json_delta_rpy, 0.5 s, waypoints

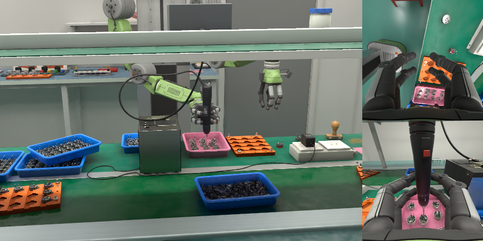R 562 138 130, 100 0 -1, 0 -100 1, 23, tips 19 -18 146, 18 21 146, -18 20 146, -18 -18 146. L 433 414 139, 0 0 -100, 98 18 0, 27, tips 18 22 147, 18 -21 147, -18 -21 147, -18 21 147. Base. Camera 1971 -67 525, -96 7 -27, 8 100 -1

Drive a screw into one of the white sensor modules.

{"right": {"position": {"x": 0.6, "y": -0.4, "z": -7.8}, "rotation": {"roll": -0.2, "pitch": 0.3, "yaw": -0.1}, "grip": 0.07, "thumb": {"thumb_x": -0.1, "thumb_y": 32.1, "thumb_z": -17.0}, "index": {"index_x": 0.0, "index_y": -47.8, "index_z": -32.9}, "middle": {"middle_x": 0.0, "middle_y": -46.4, "middle_z": -30.4}, "ring": {"ring_x": 0.0, "ring_y": 43.0, "ring_z": -28.0}}, "left": {"position": {"x": 0.8, "y": -0.2, "z": -0.3}, "rotation": {"roll": 0.1, "pitch": 0.1, "yaw": -0.7}, "grip": 0.22, "thumb": {"thumb_x": 0.0, "thumb_y": 0.1, "thumb_z": 0.7}, "index": {"index_x": 0.0, "index_y": -0.4, "index_z": 0.1}, "middle": {"middle_x": 0.0, "middle_y": -0.4, "middle_z": 0.1}, "ring": {"ring_x": 0.0, "ring_y": 0.3, "ring_z": 0.1}}, "base": {"forward": 0.0, "left": -0.3, "turn_left": 0.0}}
